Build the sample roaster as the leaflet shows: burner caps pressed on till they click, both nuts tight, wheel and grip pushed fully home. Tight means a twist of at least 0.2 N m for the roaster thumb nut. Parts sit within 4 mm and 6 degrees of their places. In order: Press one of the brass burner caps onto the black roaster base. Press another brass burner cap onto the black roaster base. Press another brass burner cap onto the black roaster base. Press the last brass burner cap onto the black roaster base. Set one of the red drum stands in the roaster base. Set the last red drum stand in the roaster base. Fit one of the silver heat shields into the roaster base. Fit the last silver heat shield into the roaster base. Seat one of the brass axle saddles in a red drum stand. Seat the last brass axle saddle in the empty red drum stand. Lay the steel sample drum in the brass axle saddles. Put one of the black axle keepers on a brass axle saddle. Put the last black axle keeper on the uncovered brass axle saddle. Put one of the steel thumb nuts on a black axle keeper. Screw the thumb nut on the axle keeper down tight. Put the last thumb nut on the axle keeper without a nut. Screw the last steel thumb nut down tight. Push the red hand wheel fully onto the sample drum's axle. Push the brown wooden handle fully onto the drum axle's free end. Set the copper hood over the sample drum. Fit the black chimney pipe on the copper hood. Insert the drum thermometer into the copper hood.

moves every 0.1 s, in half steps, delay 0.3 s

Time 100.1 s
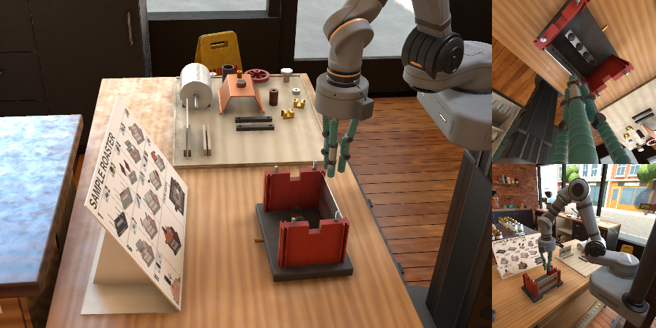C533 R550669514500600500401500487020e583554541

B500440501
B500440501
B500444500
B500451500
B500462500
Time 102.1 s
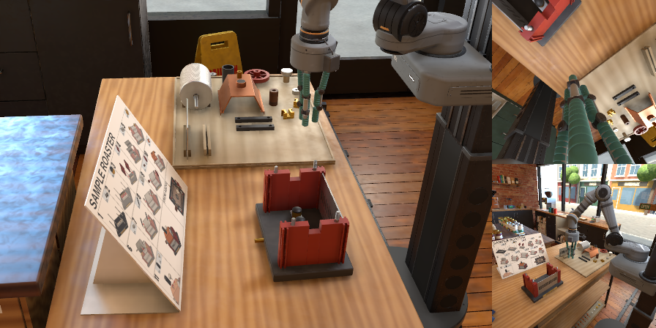C533 R538669568500600500401500487023e574555592

R410506553
R410506553499502503504
R412508552499502503500
R412508552
R411508550501502502500
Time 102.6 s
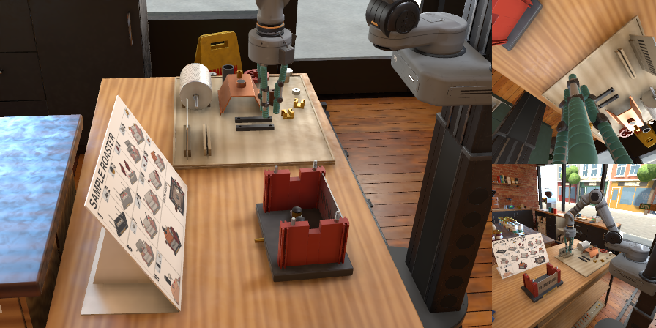C533 R514671583501600500401501489028e557562600

R410508553501502502504
R410508553
R410510553499502503500
R411512550
R414512547499502503503
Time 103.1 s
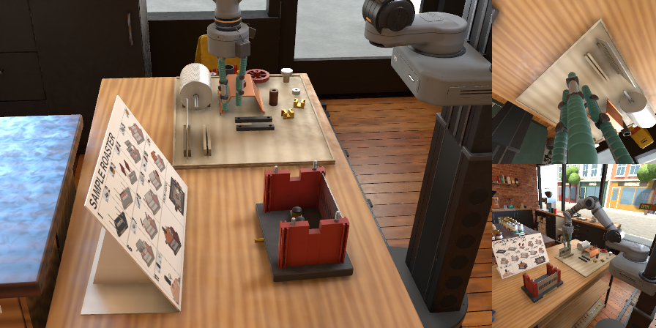C533 R492673596501600501401501490032e544572606

R429512537
R446512527
R457510520
R467514515501500502500
R481518511e483584506
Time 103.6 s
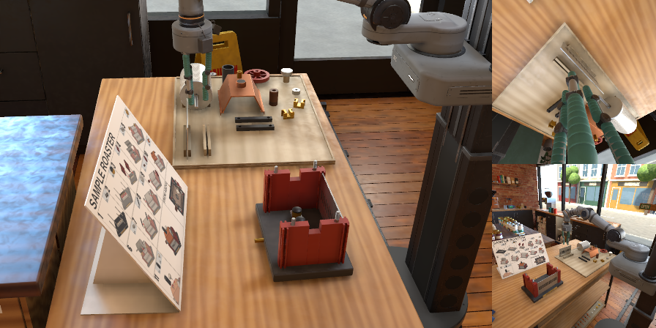C533 R469676609501600500400501491035e527597616

R490516502e495548503
R496510500e502514495
R499506498
hold
hold
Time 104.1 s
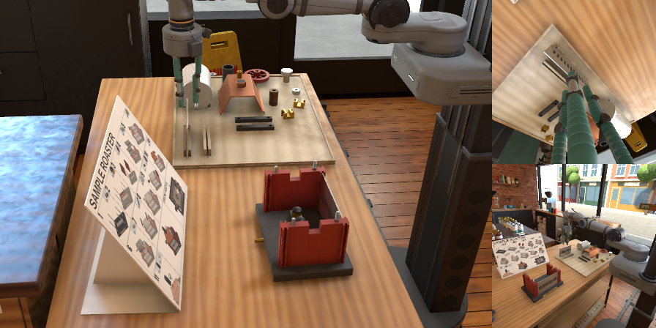C533 R465680612501600500400501492035e523613617

hold
hold
hold
hold
hold
R498508501
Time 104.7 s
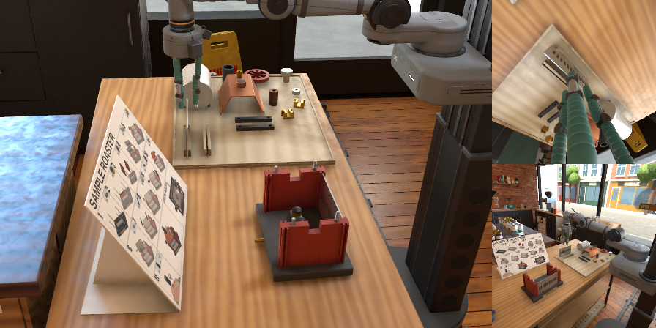C533 R465680612500600500400500492035e523613617

R497516499
R496526500498500501500
R494532501
R495536503
R497534499
R498534501
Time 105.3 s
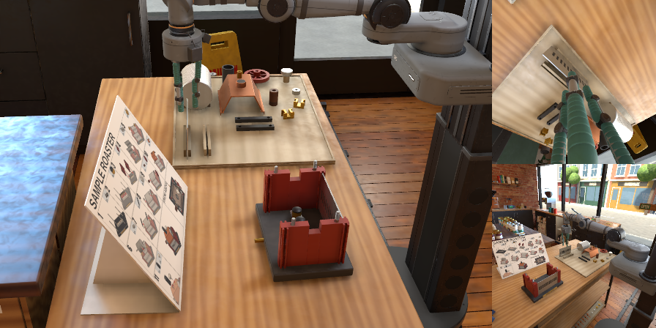C533 R464685612500600500400500491035e522616617

R498532501
R498524501
R497512499
Re500492496
R500502500
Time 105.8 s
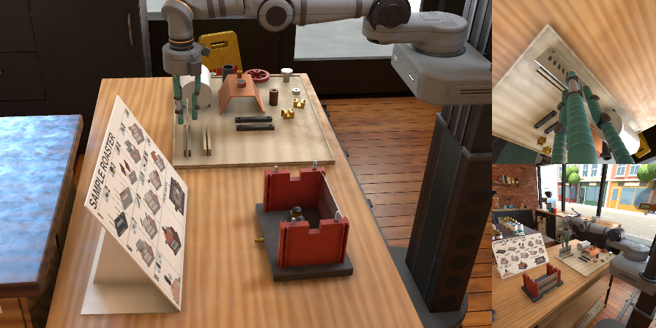C533 R464694612500600500400500492035e522622617

hold
R500500500500500500465
hold
hold
hold
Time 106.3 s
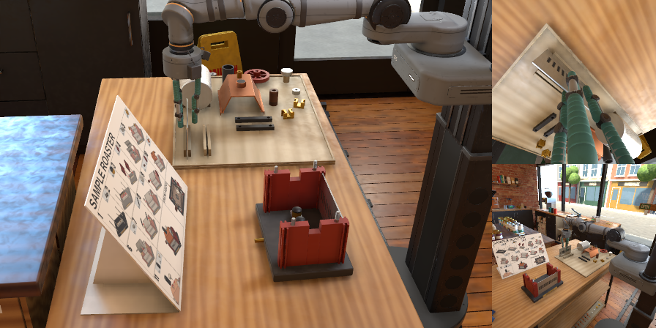C533 R463695612500600500400500492035e522621617

hold
hold
hold
hold
hold
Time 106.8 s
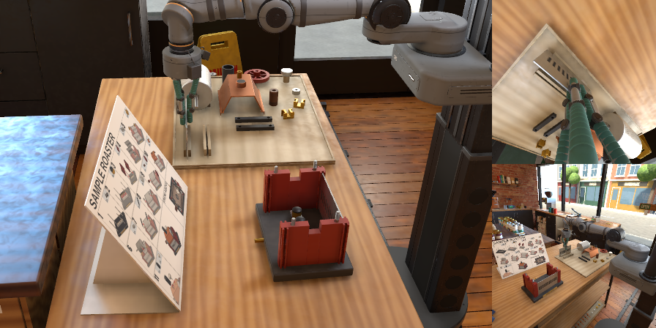C533 R463695612500600500400500492009e522621617

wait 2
R500494500
R500486500e499494507
R500474500e501490506
R501466502e501486502
R502470499e502486504
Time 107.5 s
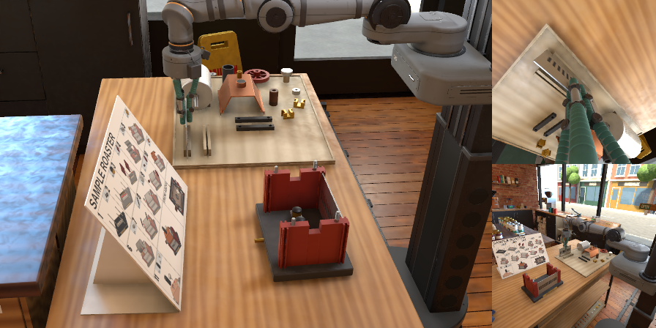C533 R463694612500600500400500491008e522621618

R502484499e501494502
R500496500e504492494
R500504500e506486484
hold
hold
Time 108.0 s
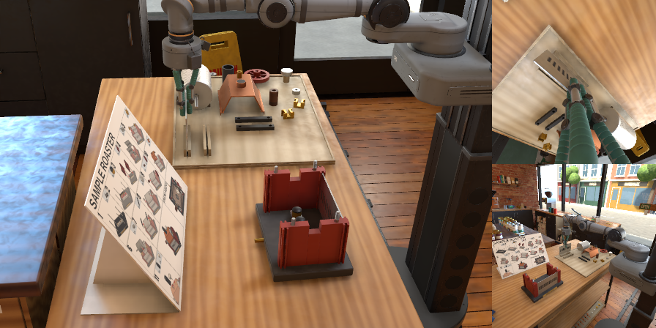C533 R463688612500600499400500492008e522618618

hold
hold
hold
B500505500
B500516500
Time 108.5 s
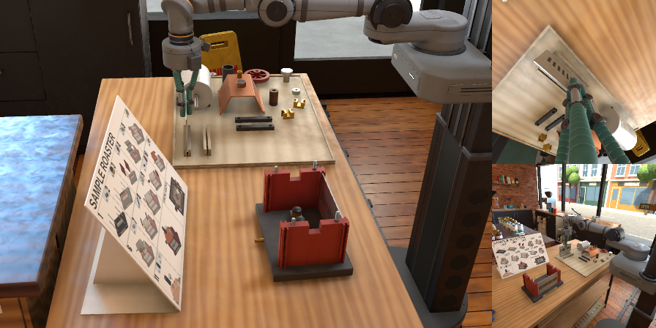C533 R464689612500600500400500492008e522617616

B500531500
B500545500
R502500490503500501500 B500552500
B500552500
B500545500
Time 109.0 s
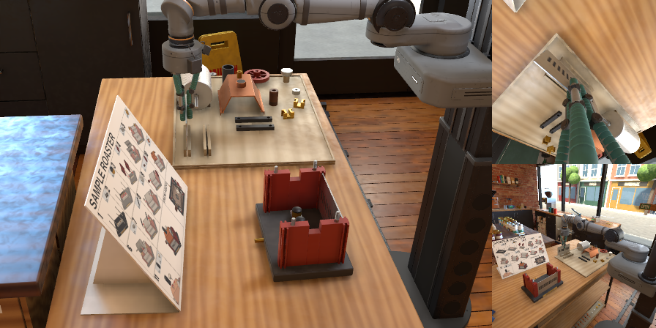C533 R465689600500600499400500492008e524617604

B500533500
B500517500
hold
hold
hold
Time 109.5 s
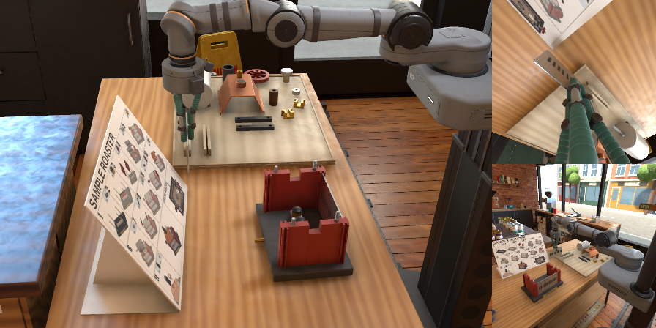C533 R467689578500600501400500492008e526617583

hold
hold
hold
hold
R502498499
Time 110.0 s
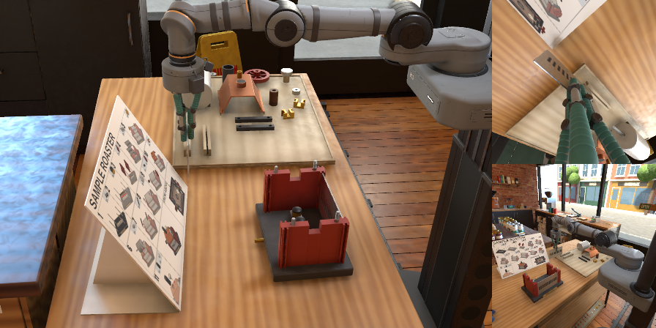C533 R467689579500600500400500492008e526617582

R509494487
R521486468
R537476447
R552468432502498499500e546470428
R559464424e552474427
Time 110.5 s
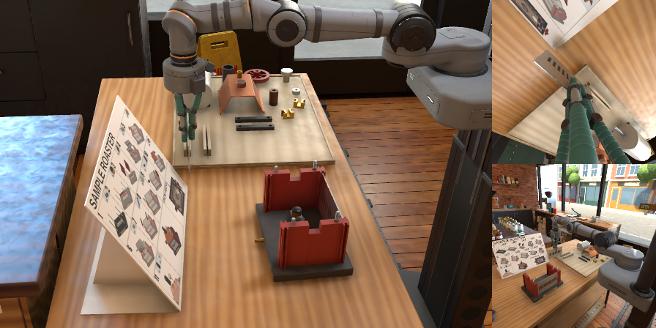C533 R469688576499600499400499492008e528615577

R560462421
R560462421501498497500
R559462419
R558464420
R559464419502498499500
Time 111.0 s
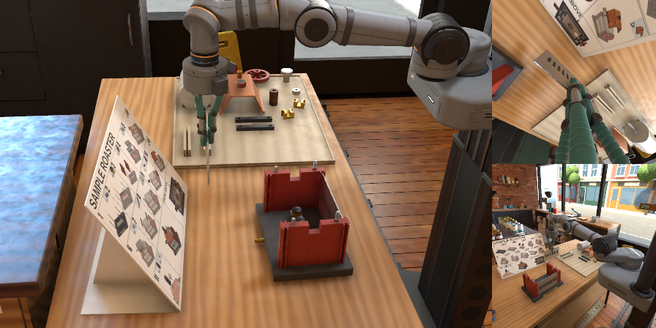C533 R484678555499600499401498490008e543607559

R559464419e552476447
R559462419501498497500e545480450
R559464419
R559466419
R559466419499498498500
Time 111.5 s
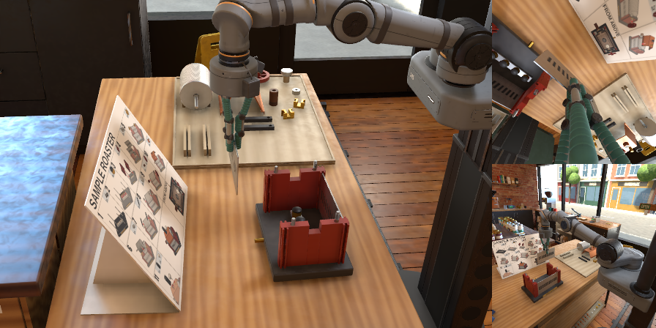C533 R500668533498600500401498488008e558599544

R558468420
R550476428500498500500e537490461
R541488441e529498467
R525504464e519508480
R512514483e511512490
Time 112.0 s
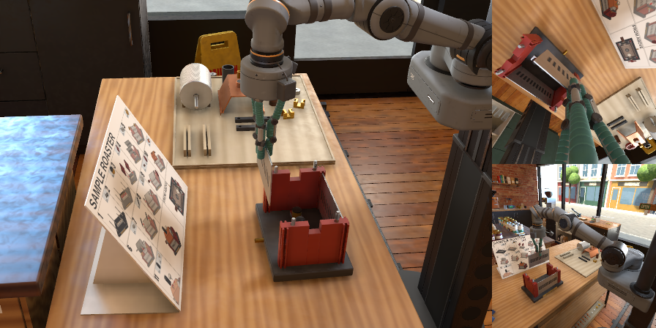C533 R515660511499600499401499487008e571593532

R503516496e504510498
R500512500
hold
hold
hold
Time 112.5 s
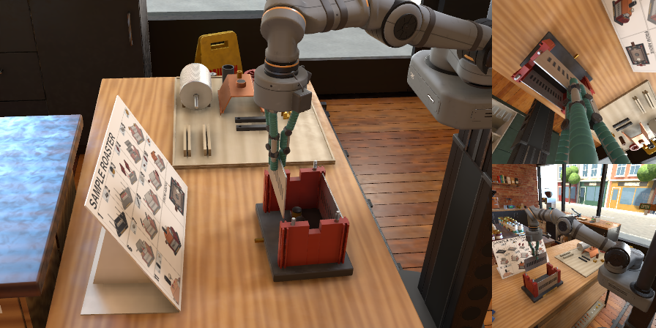C533 R519662506499600499401499487008e574595529

R501500502
R502502504
R502504504
R502506504
R501508502
R500508500
